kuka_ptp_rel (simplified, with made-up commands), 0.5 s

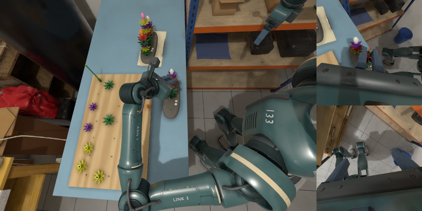R joints -8 121 35 125 -51 91 -133, 307 -282 200, 0 0 -100, 0 -100 0, 110. L joints 83 60 -64 107 -56 71 -39, 437 139 185, 5 -76 -64, -100 -6 0, 13. Torso joints 230. Base. Camera 234 335 681, 30 -17 -94, -68 -73 -9

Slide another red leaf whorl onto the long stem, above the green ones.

R: PTP_REL {A1 0.08, A2 0.03, A3 0.06, A4 -0.11, A5 0.11, A6 0.13, A7 -0.05}
L: PTP_REL {A1 -5.46, A2 2.02, A3 -4.25, A4 2.15, A5 -2.28, A6 -6.39, A7 -5.41}
L: GRIP(0.3)
SET_torso({t1 -1.0})
